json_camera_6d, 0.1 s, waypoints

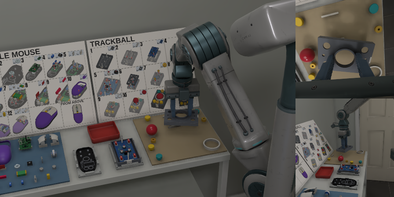R 116 47 1690, 2 84 54, 99 -8 10, 46. Camera 1857, -2 -84 -54
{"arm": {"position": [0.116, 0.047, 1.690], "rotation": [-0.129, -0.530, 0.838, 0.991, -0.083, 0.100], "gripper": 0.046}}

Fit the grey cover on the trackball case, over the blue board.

{"arm": {"position": [0.086, -0.004, 1.635], "rotation": [0.054, -0.534, 0.844, 0.998, 0.011, -0.057], "gripper": 0.036}}
